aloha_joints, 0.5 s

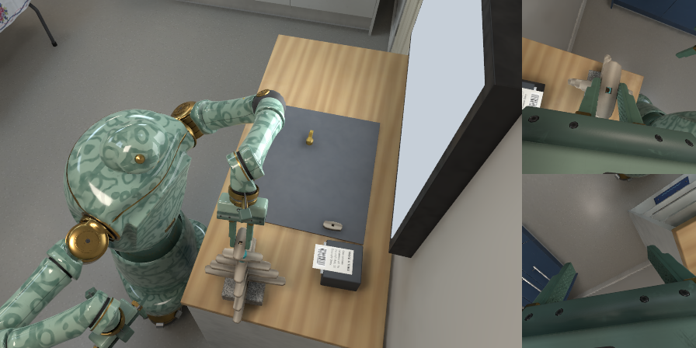R joints 78 97 -34 140 159 -130 100, 338 -367 121, 0 0 -100, 9 100 0, 110. L joints 140 13 -81 84 -92 94 -21, 516 -70 307, 17 -47 -87, -94 -34 0, 27. Torso joints 146. Base. Camera 770 -401 1239, -28 47 -84, 87 49 -1
[2.442, 0.230, -1.407, 1.460, -1.612, 1.641, -0.364, 0.24, 1.369, 1.688, -0.597, 2.444, 2.776, -2.266, 1.740, 1.00, 0.146, 0.000, 0.000, 0.000]

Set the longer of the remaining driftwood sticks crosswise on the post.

[2.418, 0.242, -1.412, 1.500, -1.624, 1.613, -0.337, 0.00, 1.368, 1.688, -0.597, 2.444, 2.776, -2.266, 1.740, 1.00, 0.146, 0.000, 0.000, 0.000]
